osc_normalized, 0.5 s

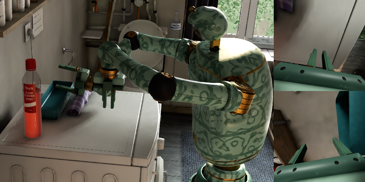R 718 -256 113, 95 -27 15, 15 -4 -99, 85. L 543 61 120, -1 -1 -100, -96 28 0, 18. Base. Camera 753 1631 853, -18 -90 -39, -98 17 6

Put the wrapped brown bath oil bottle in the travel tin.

[-0.072, 0.016, 0.064, 0.128, 0.407, 0.002, -0.20, 0.000, 0.000, 0.000, 0.000, 0.000, 0.000, 0.67, 0.000, 0.000, 0.000]
